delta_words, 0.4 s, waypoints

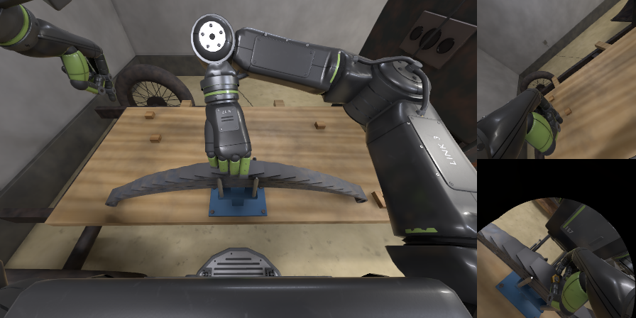R -3 286 200, 0 100 -1, 21 -1 -98, 6, tips 17 30 106, 18 59 108, 6 43 74, -10 41 66, -22 39 59. L -276 187 316, 0 100 0, 1 0 -100, 0, tips 21 -44 80, 17 -48 124, 6 -44 74, -10 -40 66, -23 -38 60. Base. Head 0 52. Camera 467, 0 79 61, 100 0 0

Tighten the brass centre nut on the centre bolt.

R away 2 cw 30 close 6t501505498i501496497m500500498r500500498l501500497 L right 0t500500500i500499500m500500501r500500500l500500500 B500500500
